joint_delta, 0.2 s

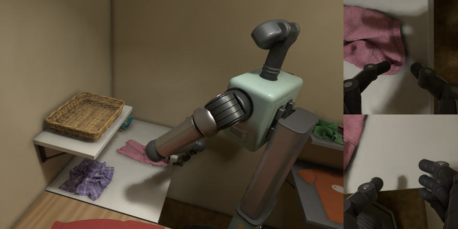R joints -7 25 -21 104 -27 -43 118, 497 -125 887, 54 34 -77, 53 -85 -1, 50, tips 0 -34 145, 23 33 147, 0 33 146, -23 33 147. L joints 37 22 -99 98 -18 -86 132, 405 53 843, 55 20 -81, -77 -26 -58, 27, tips 0 23 145, 23 -103 129, 0 -22 146, -23 -103 129. Torso joints 925. Base. Camera -250 872 1833, 56 -64 -53, -69 -71 13

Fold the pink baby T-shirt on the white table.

Rt500500500i500500500m500499500r500499500 L484521543548489469472506t500503500i500500500m500497500r500500500 B500500500
